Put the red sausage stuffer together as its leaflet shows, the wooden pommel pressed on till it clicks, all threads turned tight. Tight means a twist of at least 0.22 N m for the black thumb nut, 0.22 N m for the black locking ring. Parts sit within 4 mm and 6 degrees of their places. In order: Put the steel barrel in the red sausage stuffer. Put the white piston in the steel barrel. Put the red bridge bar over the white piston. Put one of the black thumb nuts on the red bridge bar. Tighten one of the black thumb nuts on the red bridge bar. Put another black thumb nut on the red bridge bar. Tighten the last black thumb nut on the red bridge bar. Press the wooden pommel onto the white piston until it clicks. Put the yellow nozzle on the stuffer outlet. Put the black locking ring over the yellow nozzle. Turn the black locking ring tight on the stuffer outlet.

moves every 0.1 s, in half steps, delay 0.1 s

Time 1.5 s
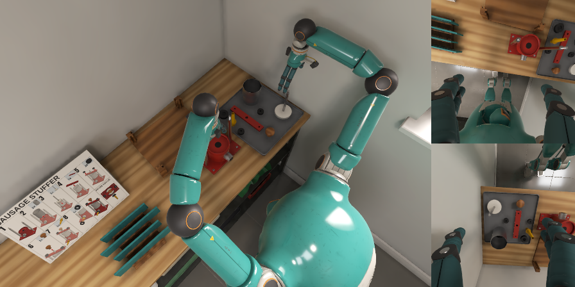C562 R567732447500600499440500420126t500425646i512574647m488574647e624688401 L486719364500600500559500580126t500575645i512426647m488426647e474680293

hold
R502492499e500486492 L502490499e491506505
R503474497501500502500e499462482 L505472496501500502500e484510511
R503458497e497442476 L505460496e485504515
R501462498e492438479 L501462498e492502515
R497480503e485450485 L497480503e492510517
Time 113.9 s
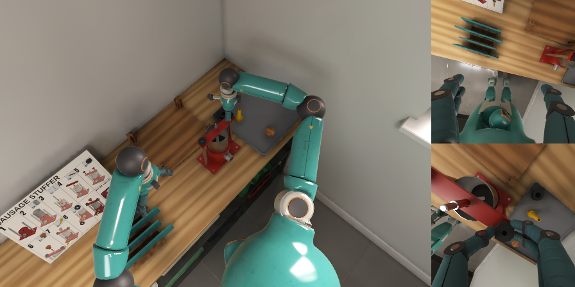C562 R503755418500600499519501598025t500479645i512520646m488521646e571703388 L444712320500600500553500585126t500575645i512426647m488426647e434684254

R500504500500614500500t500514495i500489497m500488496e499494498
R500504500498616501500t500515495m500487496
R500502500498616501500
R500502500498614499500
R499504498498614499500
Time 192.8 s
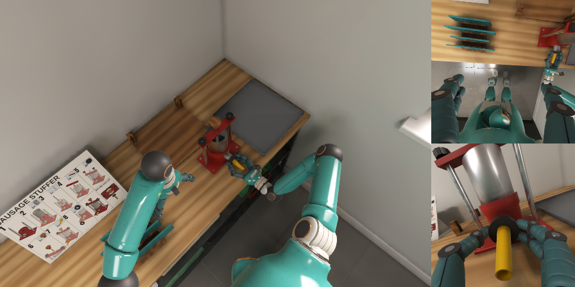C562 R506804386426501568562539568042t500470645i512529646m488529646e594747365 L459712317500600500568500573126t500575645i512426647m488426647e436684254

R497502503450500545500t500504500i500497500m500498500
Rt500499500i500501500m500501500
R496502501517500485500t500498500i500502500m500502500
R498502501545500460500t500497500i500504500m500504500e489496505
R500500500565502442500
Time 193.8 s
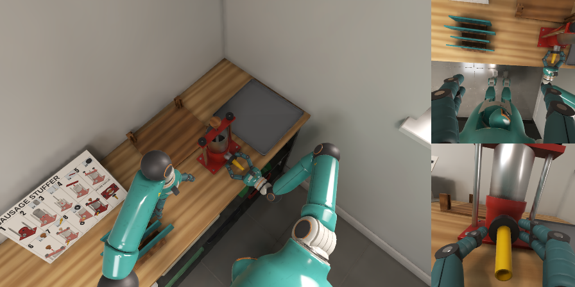C562 R506805386427500568565469569051t500465646i512533646m488533646e592747366 L459712317500600500568500573126t500575645i512426647m488426647e436684254

R500498500552500454500i500495500
Rt500505500i500495500m500495500
R499500498483500515500t500500501i500499500m500501500
R499500498454500542500t500504499i500497499m500497499
R500502500435498558500t500510498i500493499m500493499
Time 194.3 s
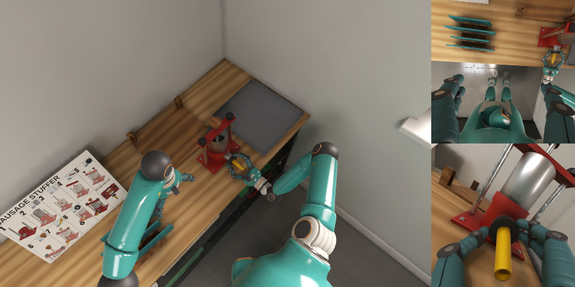C562 R506804386427499568557445561046t500468646i512530647m488531646e591746366 L459712317500600500568500573126t500575645i512426647m488426647e436684254

R500502500424498569500t500514496i500490498m500489498e507504496
R500500500421498572500t500512497m500489498
R500500500419498573500t500513497i500489498m500488498
R502502499419498575500e509506495
R502502499426500569500t500510498i500492499m500491499
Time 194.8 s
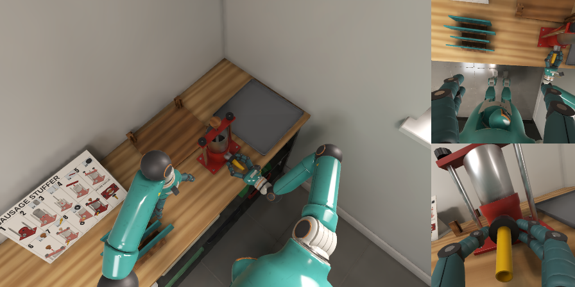C562 R506804386427499568563539568043t500470645i512529646m488530646e594747365 L459712317500600500568500573126t500575645i512426647m488426647e436684254

R499502498450500545500t500504499i500498499m500498499
Rt500500499i500502500m500502500
R499502498517498485500t500499500i500503500m500503500
R499502498544500458500t500497500i500504500m500504500
R500500500564502440500m500503500e490492507
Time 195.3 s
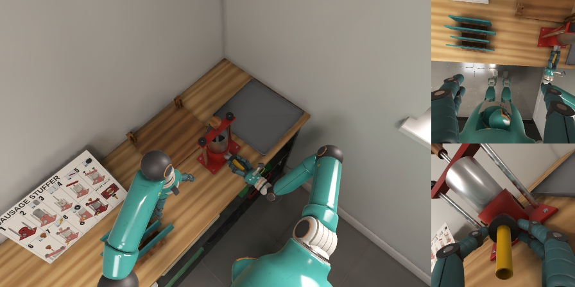C562 R506804386427500568554561559047t500468645i512532647m488531646e595748364 L459712317500600500568500573126t500575645i512426647m488426647e436684254

R498500501574502431500
R499500502579500428500
R500500500581500425500t500499500e489492505
R502500499581502425500
R500500500574502431500t500504500i500496500m500496500
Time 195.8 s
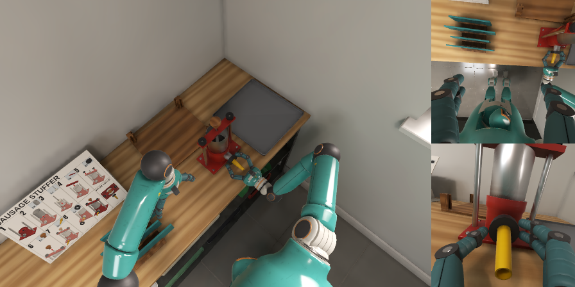C562 R506805386427500568564468570051t500466646i512534646m488534646e592747366 L459712317500600500568500573126t500575645i512426647m488426647e436684254

R500500500550500455500t500505500i500495500m500495500e491494505
Rt500505500
R498500501483500515500t500505500i500500501m500501500
R498500501456500542500t500504499i500497500m500497500
R500500500436500560500t500509498i500493499m500493499
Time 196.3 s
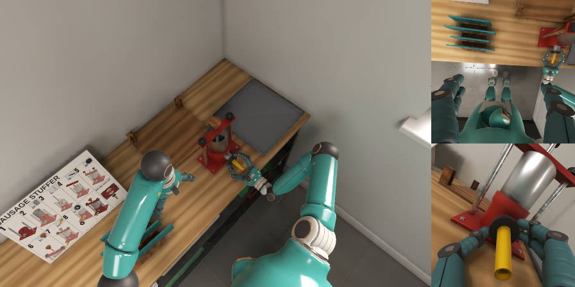C562 R506804386427499568557445561045t500470646i512532647m488532647e591746366 L459712317500600500568500573126t500575645i512426647m488426647e436684254

R500498500424498569500t500513496i500488497m500488498e509502495
R500498500421498572500
R500500500421498574500t500514496i500488497m500489497
R502500499419498575500m500489498e509506495
R502500499424498569500t500510497i500492498m500492498
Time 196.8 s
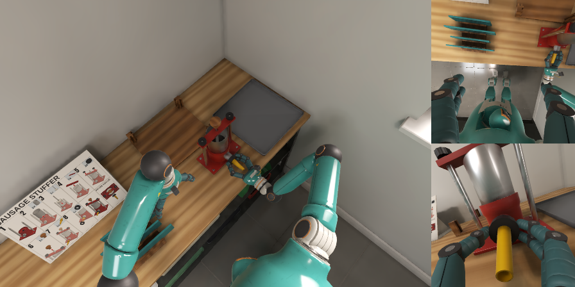C562 R506804386427499568562538568042t500471645i512530647m488529646e594748365 L459712317500600500568500573126t500575645i512426647m488426647e436684254

R502500499450500545500t500504500i500497500m500497500
Rt500499500i500501500m500501500
R500500500517500485500t500498500i500503500m500503500
R500500500544500458500t500497500i500504500m500504500
R500500500564502440500m500504500e489494505
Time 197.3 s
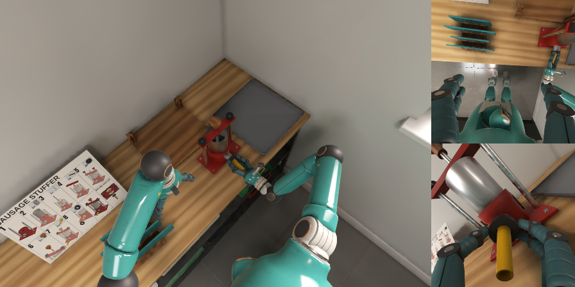C562 R506804386427500568554561559047t500468646i512532647m488531647e595748364 L459712317500600500568500573126t500575645i512426647m488426647e436684254

R500502500574502431500m500502500
R500502500579500428500t500498500
R500502500579500428500e485494506
R500500500579502428500
R498500501574502431500t500505500i500496500m500496500
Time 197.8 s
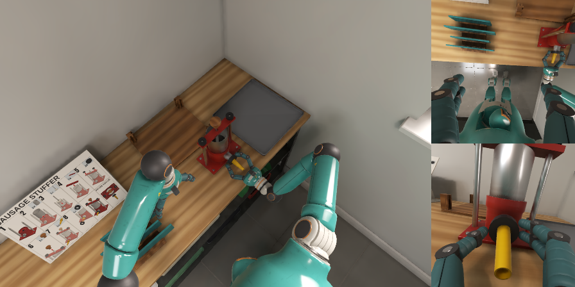C562 R506805386426499568565469570052t500465646i512534647m488534647e592747366 L459712317500600500568500573126t500575645i512426647m488426647e436684254

R500500500549502453500i500495500m500495500
Rt500506500i500495500m500495500
R499500498483500515500t500503500i500499500m500499500e498498501
R499500498456498542500t500506498i500496499m500497499
R500500500436498560500t500510497i500493498m500493498
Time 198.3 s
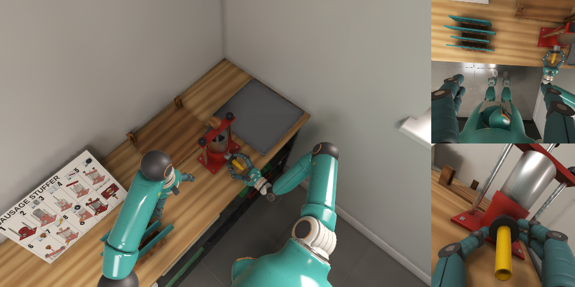C562 R506804386427499568557446561045t500469646i512531647m488531647e591746366 L459712317500600500568500573126t500575645i512426647m488426647e436684254

R500500500426498569500t500514496i500489498m500489498e510506497
R500500500421498572500m500489498
R500500500419498575500i500489498m500489498
R502500499419498575500e509508493
R502500499426498569500t500510498i500492499m500492499
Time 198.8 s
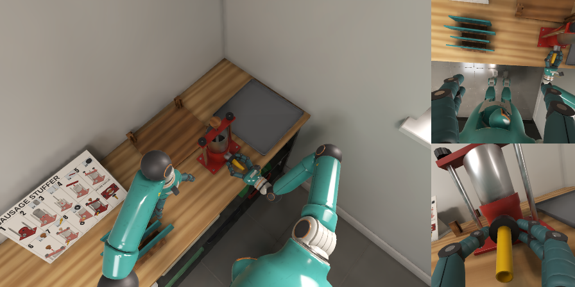C562 R506804386427499568562539568042t500471645i512530646m488530646e594747365 L459712317500600500568500573126t500575645i512426647m488426647e436684254

R500500500450500545500t500504500i500497500m500497500
R500502500477500521500t500499500i500501500m500501500
Rt500498500i500503500m500503500
Rt500497500i500504500m500504500
R500500500
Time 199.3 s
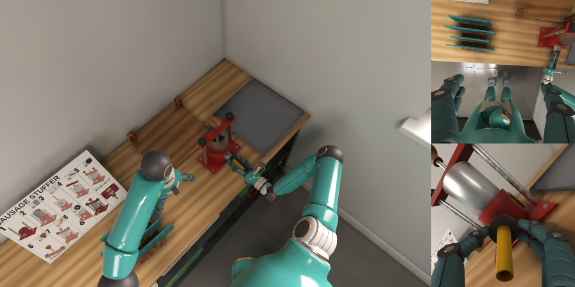C562 R506804387427499568546573550047t500468646i512532647m488532647e595748364 L459712317500600500568500573126t500575645i512426647m488426647e436684254

Rm500501500
R500498500503500497500t500498500
R500498500523500479500
R500498500546500458500e491492505
R500500500564502440500
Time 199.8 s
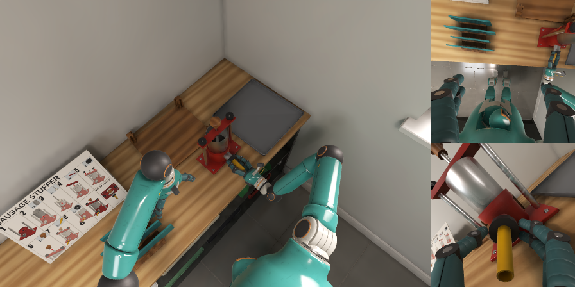C562 R506804386427499568553561559051t500465646i512534647m488534647e595748364 L459712317500600500568500573126t500575645i512426647m488426647e436684254

R498500501574502431500m500501500
R500502500579502428500e487494506
R500500500581502425500
R500500500579502426500
R500502500574502431500t500505500i500496500m500496500e489494505
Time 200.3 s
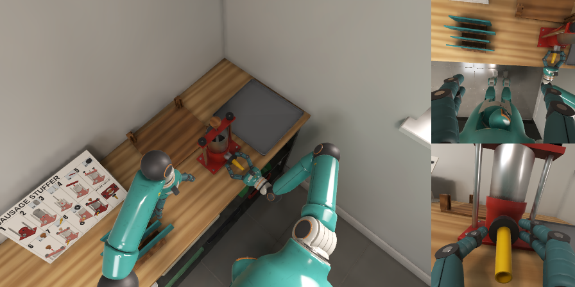C562 R506804386427499568565469569052t500465646i512534647m488534647e592746366 L459712317500600500568500573126t500575645i512426647m488426647e436684254

R500500500550500455500t500506500i500495500m500495500
Ri500495500m500495500
R500500500483500515500t500501500i500495500m500495500
R500500500455500540500t500504499i500498500m500498500
R500500500435498558500t500509498i500495499m500495499e508502498
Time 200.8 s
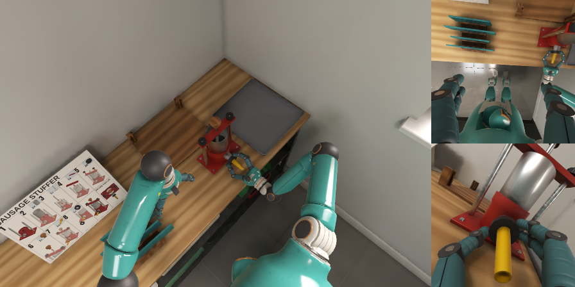C562 R506804386427499568557445561045t500468646i512530647m488531647e591746366 L459712317500600500568500573126t500575645i512426647m488426647e436684254

R500500500426498569500t500514496i500491498m500491498
R500500500421498574500t500515495i500490497m500489497
R500500500419498575500t500515496i500489498e511506495
R500500500419498575500m500488497
R500500500424498569500t500511497i500492498m500491498
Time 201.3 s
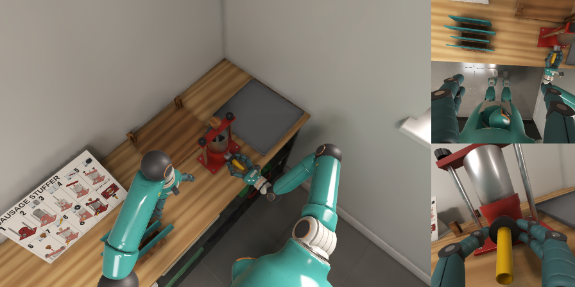C562 R506804387427499568562539568042t500471645i512530647m488531646e594747365 L459712317500600500568500573126t500575645i512426647m488426647e436684254

R500502500450498545500t500504499i500497499m500497499
Rt500499500i500501500m500501500
R499502498517500485500t500498500i500502500m500502500e493496504
R499500498544500458500t500497500i500503500m500504500
R500500500564502440500i500503500
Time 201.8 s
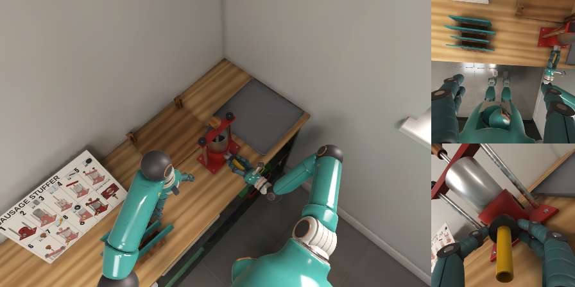C562 R506804386426500568554561558047t500468646i512532647m488532646e595748364 L459712317500600500568500573126t500575645i512426647m488426647e436684254

R500500500576502431500m500502500e487494506
R500500500579502428500t500498500
R498500501579502428500
R500502500579500426500e487492506
R500500500576500431500t500505500i500496500m500496500
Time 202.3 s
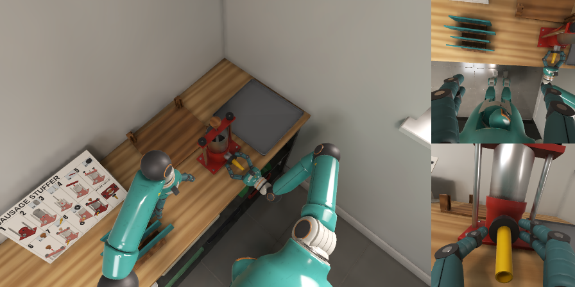C562 R506804386427499568565469570052t500465646i512534647m488534646e592747366 L459712317500600500568500573126t500575645i512426647m488426647e436684254

R501500502552502454500i500495500m500495500
R500500500t500505500i500495500
R500500500482500516500t500500499i500495500m500495500
R500500500454498542500t500504499i500498500m500498500
R500500500436498560500t500509498i500495499m500495499e508500498
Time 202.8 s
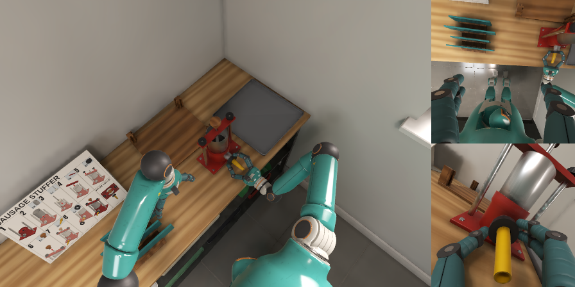C562 R506804387427499568558446561045t500468645i512529647m488530647e591746366 L459712317500600500568500573126t500575645i512426647m488426647e436684254

R500500500426498569500t500514497i500492498m500492498
R500500500421498572500t500514497i500491498m500491498
R500500500421498572500t500514497i500490498m500490498e511506495
R500500500421498572500
R500500500424498569500t500510497i500492498m500492498
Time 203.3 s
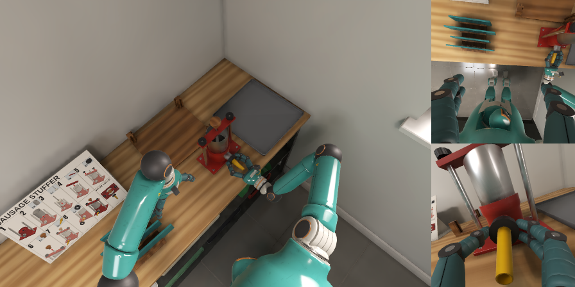C562 R506804387427499568563538568042t500471645i512529647m488530646e594747365 L459712317500600500568500573126t500575645i512426647m488426647e436684254

R500500500449500548500t500503499i500497499m500497499
Rt500499500i500501500m500501500
R499500498517500485500t500498500i500502500m500502500e493496504
R499500498544500458500t500497500i500503500m500503500
R500500500564500440500t500497500i500503500m500504500
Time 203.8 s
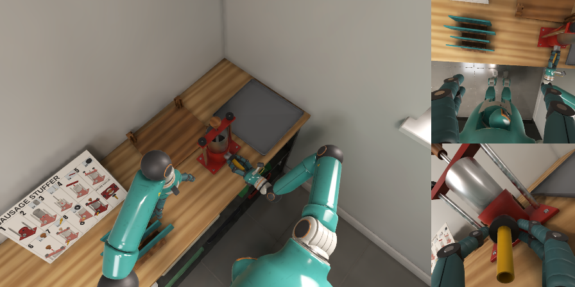C562 R506804387427499568554561558046t500468645i512532647m488532646e595748364 L459712317500600500568500573126t500575645i512426647m488426647e436684254

R500500500576502431500e487492506
R500502500579502428500t500498500m500501500
R498500501579502426500
R500502500579502426500e487492506
R500500500576500431500t500504500i500496500m500496500
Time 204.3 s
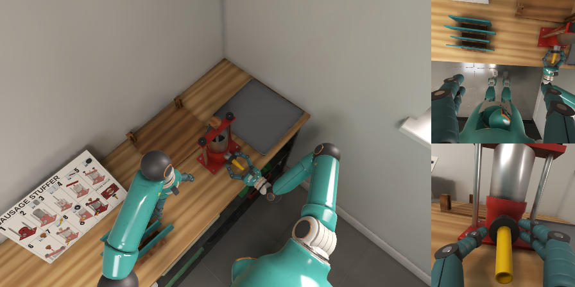C562 R506804387427500568565469570052t500466645i512534647m488535646e592746366 L459712317500600500568500574126t500575645i512426647m488426647e436684254

R500500500552500454500t500505500i500495500m500495500
Rt500505500i500495500
R500500500483500515500t500502500i500495500m500495500
R500500500454500542500t500502500i500498500m500499500
R500500500434498560500t500508498i500495499m500495499e508502498
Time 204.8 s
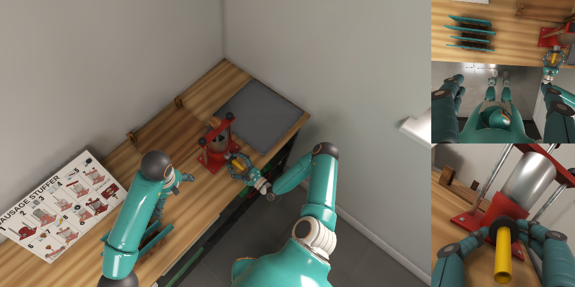C562 R506804387427499568557445561045t500469646i512530647m488531647e591746366 L459712317500600500568500573126t500575645i512426647m488426647e436684254

R500500500424498569500t500513497i500491498m500492498
R500500500421498572500t500514496i500490497m500490498
R500500500421498572500t500514496i500489497m500489498e509506495
R500500500421498572500
R500500500424500569500t500510498i500492499m500492499
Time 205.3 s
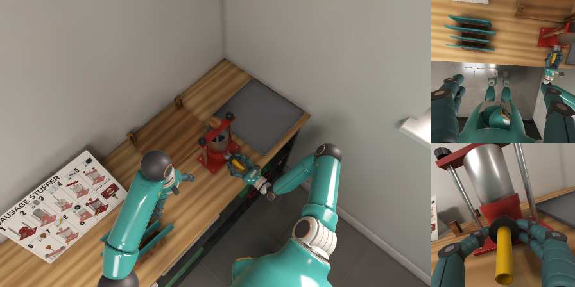C562 R506804387427499568563538568042t500471645i512529646m488530646e594747365 L459712317500600500568500573126t500575645i512426647m488426647e436684254

R500500500449500548500t500503500i500497500m500497500
R500500500477498521500t500499500i500501500m500501500
Rt500498500i500502500m500502500
Rt500497500i500503500m500504500
Ri500503500
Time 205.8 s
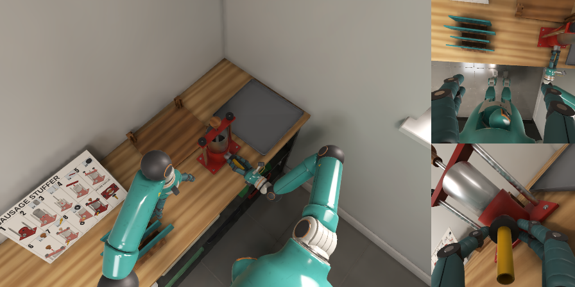C562 R506804387426500568546573550047t500468646i512532647m488532647e596748364 L459712317500600500568500573126t500575645i512426647m488426647e436684254

R500500500m500502500
R500500500505502496500m500500499
R500500500523502479500t500498500m500499500e489496505
R498500501546500458500m500499500
R498500501564500440500m500500501
R500502500574502431500
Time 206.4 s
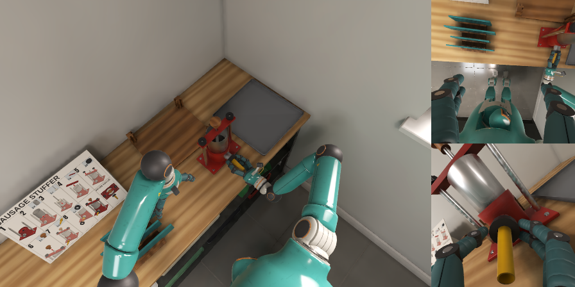C562 R506804387427499568557554562051t500465646i512534647m488533646e594747365 L459712317500600500568500573126t500575645i512426647m488426647e436684254

R500502500579502428500e485494506
R500502500579502428500
R498500501579500428500
R500502500574502429500t500505500i500496500m500495500e489492505
R500500500549502453500i500495500m500494500
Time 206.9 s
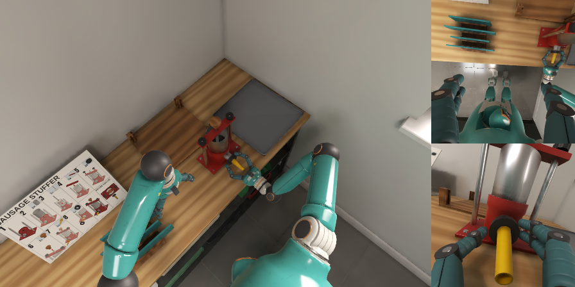C562 R506804387426499568562460567052t500465646i512534647m488534647e592746366 L459712317500600500568500573126t500575645i512426647m488426647e436684254

Rt500505500i500495500
R500500500483498515500t500501500i500495500m500499500
R500500500456498542500t500504499i500497499m500496499
R500500500436500560500t500509498i500494499m500492498e508504498
R499500498426498569500t500514496i500491498m500488497
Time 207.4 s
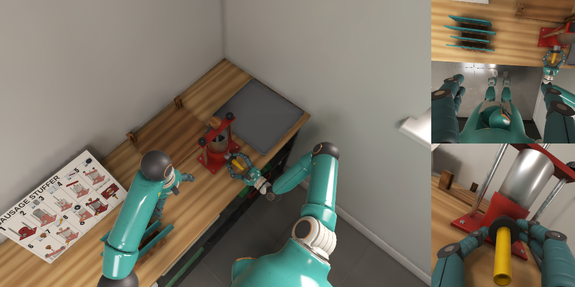C562 R506804387427499568560452564045t500468646i512530647m488531647e591746366 L459712317500600500568500573126t500575645i512426647m488426647e436684254

R499500498421498572500t500514496i500490498
R500500500419498575500t500514496i500489497m500487497e509506495
R500500500419498575500
R499500498426498569500t500510498i500492499m500490498
R499500498450498545500t500503500i500498500m500497500
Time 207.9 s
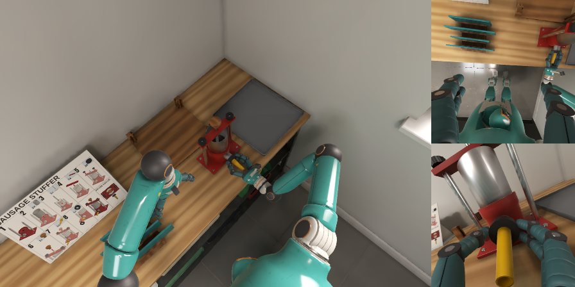C562 R506804387427499568559548565043t500470645i512529646m488530647e594747365 L459712317500600500568500573126t500575645i512426647m488426647e436684254

Rt500499500i500501500m500501500
R499502498517500485500t500498500i500502500m500502500
R499502498544500458500t500497500i500503500m500503500e489496505
R500500500564502440500i500503500m500504500
R498498501576502431500m500503500
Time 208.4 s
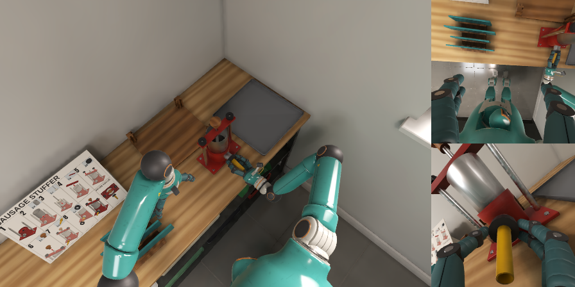C562 R506804387426500568557555562047t500468646i512532647m488532647e594748365 L459712317500600500568500573126t500575645i512426647m488426647e436684254

R498500501579500428500t500498500e487492506
R500502500579500428500m500500499
R500500500579502428500
R500502500574502431500t500505500i500496500m500495500e487494506
R500500500549502453500i500495500
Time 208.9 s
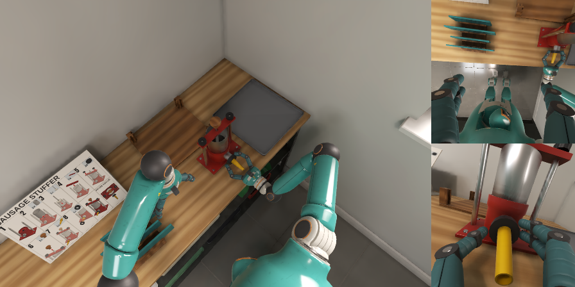C562 R506804387427499568562460567052t500465646i512534647m488534646e592746366 L459712317500600500568500573126t500575645i512426647m488426647e436684254

Rt500505500i500495500m500495500
R500500500483500515500t500506500i500495500m500501500
R500500500456498542500t500505499i500497499m500496499
R500500500436498560500t500510497i500493498m500492498e507504496
R500500500426498569500t500513495i500490497m500487497
